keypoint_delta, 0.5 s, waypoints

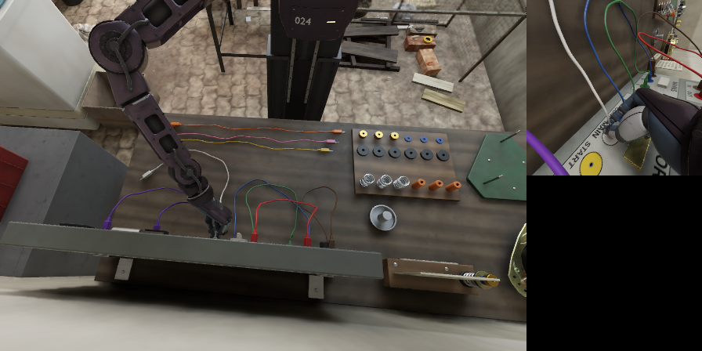R -145 672 92, -23 65 -72, 96 26 -7, 0, tips 14 31 105, 14 45 106, 5 37 54, -8 35 49, -18 34 45. Base. Camera 739, -2 93 36, 100 3 0

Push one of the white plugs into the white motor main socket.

R501500505500500500500500500t498498500i499504500m500500505r500499504l500500501 B500500500
